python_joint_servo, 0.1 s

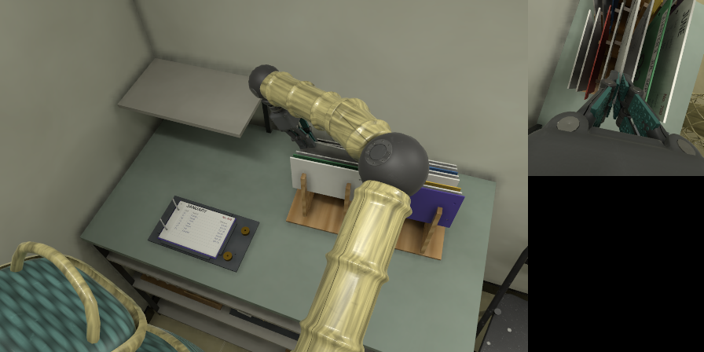R joints 112 8 60 77 -77 -93 146, 840 1 268, 3 -45 -89, -100 -6 0, 4. Torso joints 710. Base. Camera 91 -293 1213, 51 31 -80, 39 -92 -11
arm.servo_j([1.952, 0.144, 1.043, 1.335, -1.341, -1.630, 2.548])
arm.gripper.move(0.004)
torso.move(0.710)
base.move(0.000, 0.000, 0.000)

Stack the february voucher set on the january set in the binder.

arm.servo_j([1.994, 0.216, 1.109, 1.351, -1.281, -1.620, 2.512])
arm.gripper.move(0.000)
torso.move(0.711)
